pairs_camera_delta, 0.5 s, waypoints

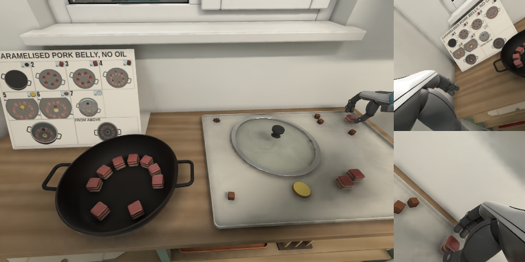R 589 -61 671, -1 60 80, -3 -80 59, 38, tips 15 20 125, 21 73 126, 4 73 125. L -414 120 127, 0 75 66, 43 60 -68, 96, tips 15 12 123, 21 -106 124, 4 -106 125. Base. Head -26 42. Camera 438, 0 -75 -66

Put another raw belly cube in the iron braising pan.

R: position x=+1 y=+11 z=+11 rotation rx=+0.1 ry=+0.0 rz=+0.1 grip=-13 thumb thumb_x=-1 thumb_y=+5 thumb_z=+0 index index_x=+0 index_y=-7 index_z=+0 middle middle_x=+0 middle_y=-10 middle_z=+0 | L: position x=+0 y=+0 z=+0 | head pan=+0.2 tilt=+0.1
